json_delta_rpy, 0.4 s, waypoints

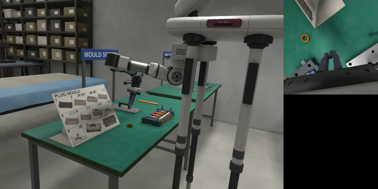R 610 -130 126, 11 24 -97, 92 -38 1, 15. Base. Camera -156 1115 523, 47 -86 -22, -87 -49 6

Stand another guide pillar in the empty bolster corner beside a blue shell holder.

{"arm": {"position": {"x": -132.0, "y": 0.7, "z": -9.4}, "rotation": {"roll": -0.1, "pitch": 0.2, "yaw": 7.4}, "grip": 0.00}, "base": {"forward": 0.0, "left": -0.2, "turn_left": 0.0}}
